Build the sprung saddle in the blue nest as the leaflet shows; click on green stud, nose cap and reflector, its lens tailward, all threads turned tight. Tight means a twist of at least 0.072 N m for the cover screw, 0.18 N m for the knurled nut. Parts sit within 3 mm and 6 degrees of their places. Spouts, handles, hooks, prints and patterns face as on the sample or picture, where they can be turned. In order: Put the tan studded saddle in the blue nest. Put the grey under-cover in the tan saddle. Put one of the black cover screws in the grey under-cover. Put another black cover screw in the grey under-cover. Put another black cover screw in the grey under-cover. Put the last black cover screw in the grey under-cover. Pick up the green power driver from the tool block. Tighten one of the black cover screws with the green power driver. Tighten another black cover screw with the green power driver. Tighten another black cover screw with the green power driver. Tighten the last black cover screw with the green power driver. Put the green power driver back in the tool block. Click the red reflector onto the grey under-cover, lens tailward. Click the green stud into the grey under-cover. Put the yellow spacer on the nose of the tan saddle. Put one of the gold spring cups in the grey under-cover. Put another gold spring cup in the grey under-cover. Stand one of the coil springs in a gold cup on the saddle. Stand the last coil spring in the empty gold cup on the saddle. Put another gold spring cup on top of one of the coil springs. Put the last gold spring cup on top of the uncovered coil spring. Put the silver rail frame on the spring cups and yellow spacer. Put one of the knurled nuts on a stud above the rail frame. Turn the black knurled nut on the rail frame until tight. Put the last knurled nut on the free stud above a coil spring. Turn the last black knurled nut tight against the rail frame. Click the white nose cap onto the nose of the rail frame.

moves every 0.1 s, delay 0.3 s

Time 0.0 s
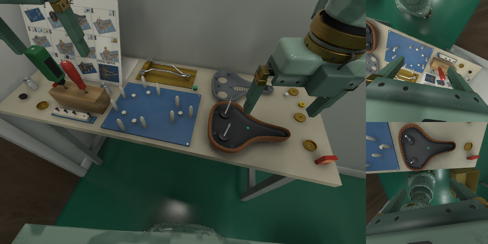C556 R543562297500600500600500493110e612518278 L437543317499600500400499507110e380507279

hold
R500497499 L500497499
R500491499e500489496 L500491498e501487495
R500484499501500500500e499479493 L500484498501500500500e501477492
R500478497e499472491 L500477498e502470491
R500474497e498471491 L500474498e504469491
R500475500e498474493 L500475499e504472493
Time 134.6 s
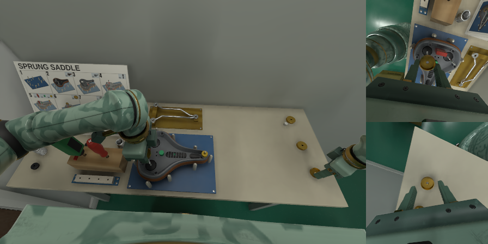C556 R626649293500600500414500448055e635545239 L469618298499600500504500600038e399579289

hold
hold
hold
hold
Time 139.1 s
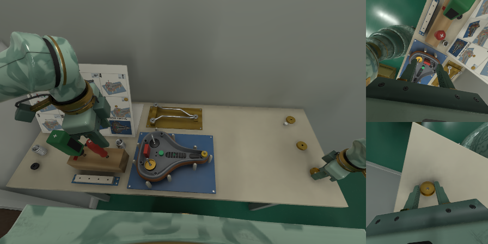C556 R626655292500600500414500448037e634547242 L444592302499600500478500598050e378555284

R456484507500492500500 L456499507500482501500
R449487508500491500500 L454500508500482501500
R447489509500491500500 L453501508500482500500
R447489509500491500500 L453501508501482500500
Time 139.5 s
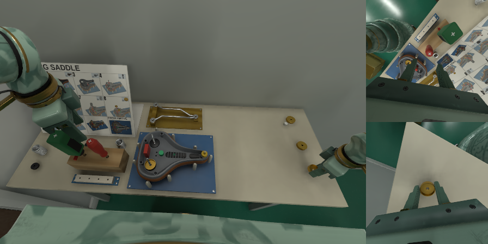C556 R618648294500600500418500443037e634545241 L427591304500600499452500588050e367548269

R447489509500491500500e491503530 L452501508501482501500
R447489509500491501500 L452500508500482501500
R448490509499492501500 L454502507500483500500
R447490508499492500500 L455503507501482500500
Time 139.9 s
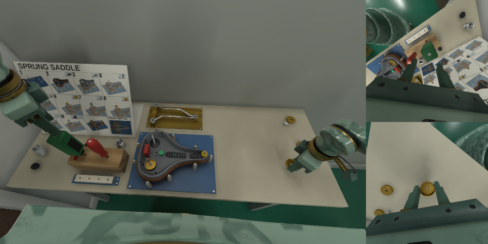C556 R595643298500600501426501432037e633547248 L406591308500600500430500571050e361540254

R447489508500491500500 L457506507501482500500
R448489509500491500500 L460508506500482500500
R448489509500492500500 L463510506500482501500
R448489509500492500500 L466512506500482501500
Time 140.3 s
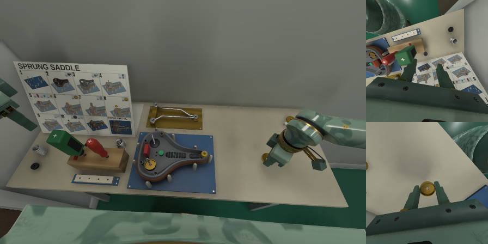C556 R572639302500600500435500424037e626549263 L386592310500600500413500550050e359533244

R447489509500491501500 L468515505500482500500
R447489509500491501500 L470518505501482500500
R448489509500491500500 L471523505501485501500
R448489509500491500500e456497530 L471530505500491501500
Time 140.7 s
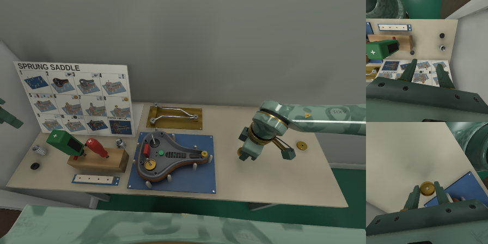C556 R549634306500600500446500416037e614552280 L370597313500600499403500525050e359531243

R447489509500492501500e454496527 L472539505
R447489508500492501500 L476546504
R447489508500491500500 L483549502501500500500
R448489509500491500500 L489549502
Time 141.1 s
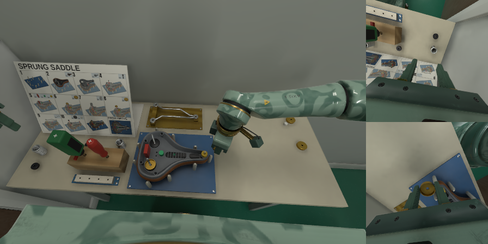C556 R526630310500600500458500409037e596552294 L358609315499600499400499506050e359534245

R448489509501491501500 L494544501
R448489509501492501500 L499533500
R448488508500492501500 L502522500
R449489508500492501500 L501513500
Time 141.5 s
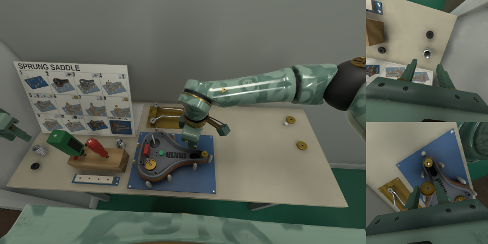C556 R503625314501600500470500405037e575550303 L351630316500600499400500506050e361543251

R454491508500492501500 L501508500
R462494506501493500500 L500504500
R474499505501495500500 L501502500
R486504503501496501500
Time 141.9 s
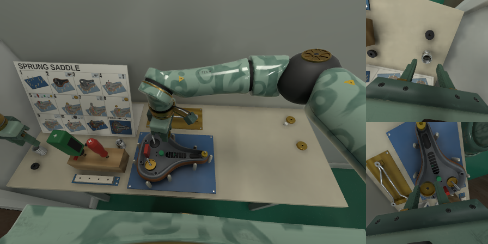C556 R481621318500600500482500402037e553548305 L350639316499600500400499506050e362548254

R495507502
R499506501500499500500
R500503500
hold
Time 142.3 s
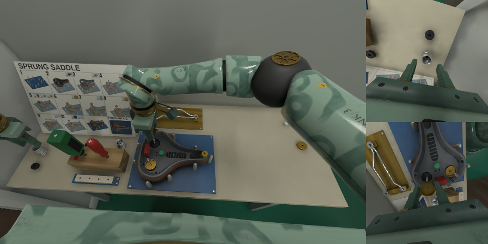C556 R471621319500600501489501401037e540548303 L351640316499600500400499506050e362549254

hold
hold
R501500500
hold
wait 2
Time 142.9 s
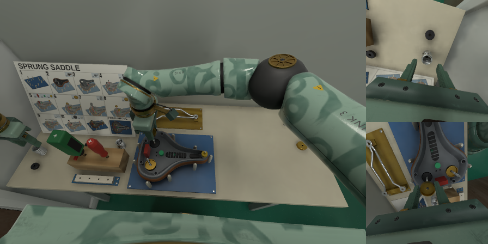C556 R471622320500600500490500401037e539549303 L351640316499600500400499507050e362549254

hold
R501503500
R501507501
R500509501
R500508500
R500509500
R500512500
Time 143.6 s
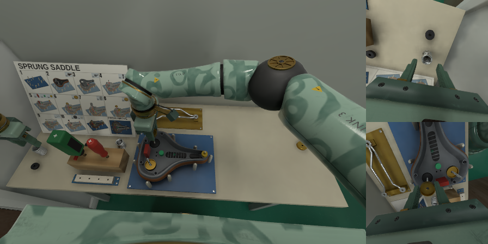C556 R471624320500600500490500401037e539550303 L351640316499600500400499507050e362549254

R500518500
R500523501
R500522501
R501518501501500501500
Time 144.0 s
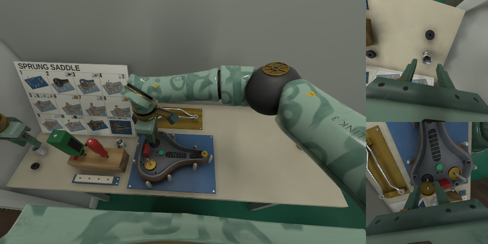C556 R471628320500600500490500401037e538552302 L350640316499600500400499507050e362549254

R501513501
R500509501
R500504501
R500502500
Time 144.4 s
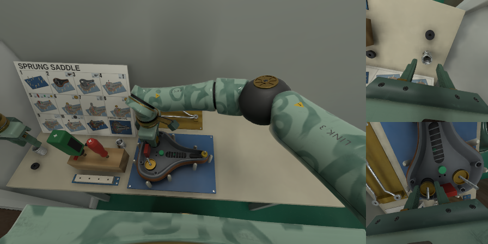C556 R471637320500600500490500401037e537558300 L351640316499600500400499507050e362549254

hold
hold
hold
R500500500500500500510
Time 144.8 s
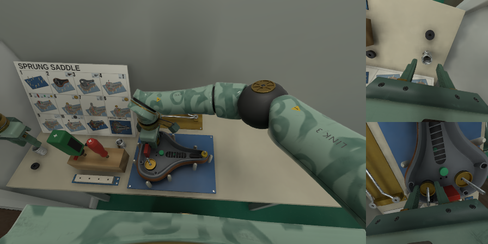C556 R471640320500600500490500401037e536560300 L351640316499600500400499507050e362549254

R500500500500500500504
hold
hold
R500495500 L500503499
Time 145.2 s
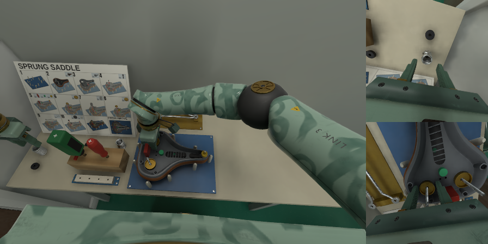C556 R471640320500600500490500401046e536560300 L350640316499600500400499507050e362549254

R500487500e502495503 L500508496
R507479502e512490506 L500514496
R521475506e526486510 L500518497
R536481509 L501516499
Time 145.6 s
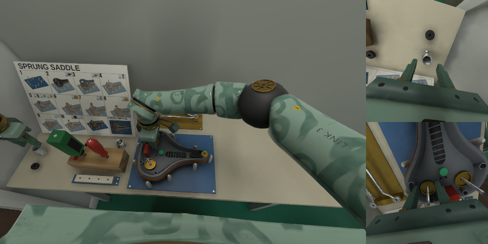C556 R471639320500600501490500401041e536559300 L351641316499600500400500507050e362549254

R547492512 L501511500
R552500514 L500507499
R553503514 L500504499
R554503514
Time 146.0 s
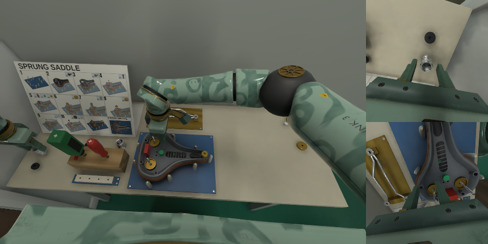C556 R482631323500600501490501401041e547554303 L351648315500600500400500507050e363553256

R554503514 L500500500
R553503514 L501500500500500501476
R553503513
R548503512 L500499500
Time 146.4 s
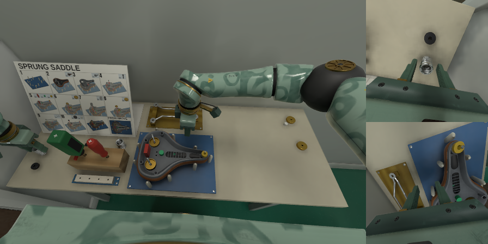C556 R505632329500600500490500401041e567552304 L350650315500600500400500507050e364554256

R538504510
R526506507
R514508503 L500499499500500500492
R506507501
